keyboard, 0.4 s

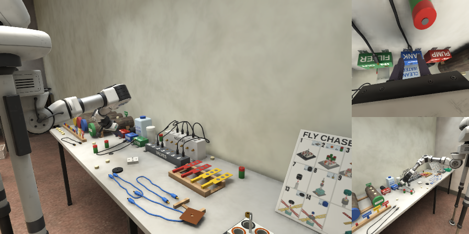R -400 437 1464, 36 74 57, -85 0 53, 34. Base. Camera 504, -1 22 98, 100 4 0

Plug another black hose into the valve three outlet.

> d16 f41 w26 q3 x10
